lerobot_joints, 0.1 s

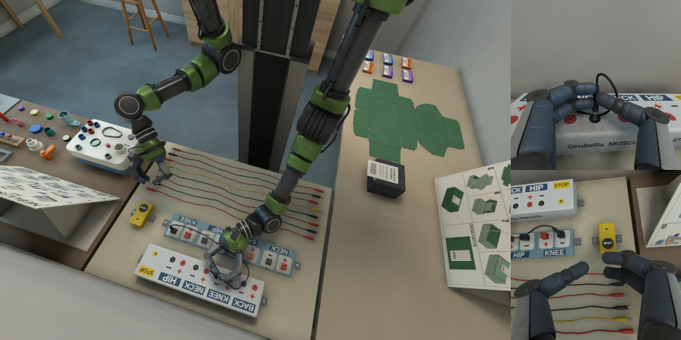R joints 30 -24 115 52 -88 45, 405 -260 127, 58 1 -82, 1 -100 -1, 17, tips 0 -18 129, 12 16 131, -12 17 131. L joints -17 8 39 141 -50 -64, 600 37 76, 99 -10 2, -10 -99 -3, 0, tips 0 9 126, 12 -8 131, -12 -9 130. Torso joints 758. Base. Camera 664 124 810, -52 -10 -85, -28 96 6
{"right_j1.pos": 30.1, "right_j2.pos": -23.9, "right_j3.pos": 114.7, "right_j4.pos": 51.8, "right_j5.pos": -87.6, "right_j6.pos": 45.5, "right_grip.pos": 14, "right_thumb_x.pos": 0.0, "right_thumb_y.pos": -17.7, "right_thumb_z.pos": 129.3, "right_index_x.pos": 11.5, "right_index_y.pos": 16.4, "right_index_z.pos": 130.7, "right_middle_x.pos": -11.5, "right_middle_y.pos": 16.7, "right_middle_z.pos": 130.9, "left_j1.pos": -16.6, "left_j2.pos": 8.4, "left_j3.pos": 38.9, "left_j4.pos": 140.5, "left_j5.pos": -50.0, "left_j6.pos": -64.3, "left_grip.pos": 0, "left_thumb_x.pos": 0.0, "left_thumb_y.pos": 8.5, "left_thumb_z.pos": 126.5, "left_index_x.pos": 11.5, "left_index_y.pos": -8.3, "left_index_z.pos": 130.9, "left_middle_x.pos": -11.5, "left_middle_y.pos": -8.8, "left_middle_z.pos": 130.2, "t1.pos": 757.6, "forward.pos": 0.0, "left.pos": 0.0, "turn_left.pos": 0.0}

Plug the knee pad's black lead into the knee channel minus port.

{"right_j1.pos": 30.0, "right_j2.pos": -23.8, "right_j3.pos": 114.7, "right_j4.pos": 51.7, "right_j5.pos": -87.5, "right_j6.pos": 45.5, "right_grip.pos": 13, "right_thumb_x.pos": 0.0, "right_thumb_y.pos": -18.2, "right_thumb_z.pos": 129.0, "right_index_x.pos": 11.5, "right_index_y.pos": 16.3, "right_index_z.pos": 130.7, "right_middle_x.pos": -11.5, "right_middle_y.pos": 16.6, "right_middle_z.pos": 131.0, "left_j1.pos": -16.6, "left_j2.pos": 9.0, "left_j3.pos": 37.3, "left_j4.pos": 141.1, "left_j5.pos": -50.6, "left_j6.pos": -65.0, "left_grip.pos": 0, "left_thumb_x.pos": 0.0, "left_thumb_y.pos": -7.7, "left_thumb_z.pos": 114.0, "left_index_x.pos": 11.5, "left_index_y.pos": 8.6, "left_index_z.pos": 119.1, "left_middle_x.pos": -11.5, "left_middle_y.pos": 7.8, "left_middle_z.pos": 119.4, "t1.pos": 757.4, "forward.pos": -0.1, "left.pos": 0.1, "turn_left.pos": 0.0}
